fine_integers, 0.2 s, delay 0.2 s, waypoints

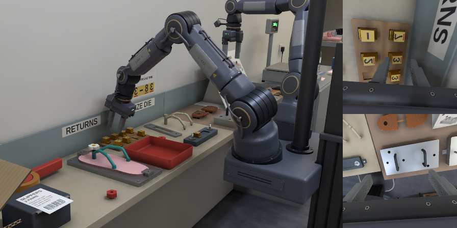R 443 -364 1102, 0 0 -100, 0 -100 0, 110. L 627 204 860, 29 2 -96, 95 9 29, 39. Camera -426 1311 1351, 56 -78 -27, -81 -59 4
44297,-36422,110165,-31414,14,25,11000,62677,20415,86033,19715,21551,3218,3934

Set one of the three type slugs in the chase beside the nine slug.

44304,-36442,110160,-31418,12,9,11000,62654,20360,83889,19772,21494,3259,3934
